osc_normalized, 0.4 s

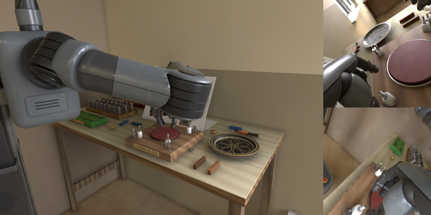R 464 -63 143, 3 2 -100, -41 91 1, 34, tips 17 21 124, 26 72 125, 6 72 125, -13 40 66. L 566 155 103, -1 -3 -100, -56 83 -2, 70, tips 16 12 122, 29 -105 124, 6 -44 80, -13 -40 67. Base. Camera 24 -760 469, 49 82 -29, 85 -52 -4

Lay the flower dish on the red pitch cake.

[0.000, 0.000, 0.000, 0.000, 0.000, 0.000, 0.16, -0.007, -0.050, 0.006, 0.004, 0.062, 0.013, 0.000, -0.060, -0.031, 0.000, 0.000, 0.000, 0.000, 0.000, 0.000, 0.000, 0.000, 0.000, -0.47, 0.000, 0.000, 0.000, 0.000, 0.000, 0.000, 0.000, -0.008, -0.024, 0.000, 0.000, 0.000, 0.000, 0.000, 0.000]
